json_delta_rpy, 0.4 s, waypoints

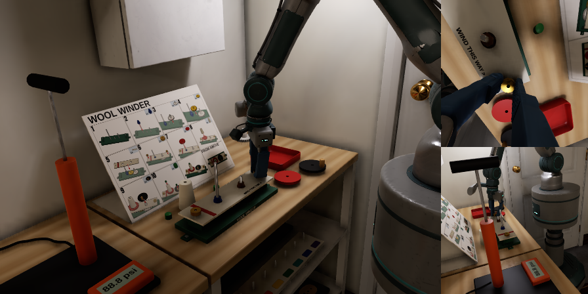R 481 130 62, 11 -7 -99, 82 -56 13, 23. Base. Camera -129 870 517, 66 -65 -37, -71 -70 -6

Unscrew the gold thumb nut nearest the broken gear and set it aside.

{"arm": {"position": {"x": 2.9, "y": 8.5, "z": 0.0}, "rotation": {"roll": -0.2, "pitch": 0.1, "yaw": 44.5}, "grip": 0.10}, "base": {"forward": 1.1, "left": 0.1, "turn_left": 0.0}}
